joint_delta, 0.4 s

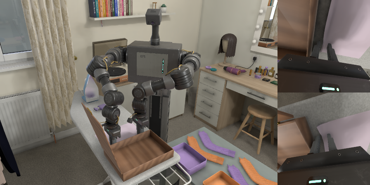R joints 98 1 -130 67 -56 22 -160, 614 -103 895, 0 0 -100, -65 -76 0, 24. L joints 94 0 -113 94 -67 3 143, 474 16 895, 0 0 -100, -65 -76 0, 24. Torso joints 770. Base. Camera 1491 307 1680, -86 -25 -43, -28 96 0

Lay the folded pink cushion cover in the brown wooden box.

R507502503506497502501499 L513498494508508510509500 T499 B500500500
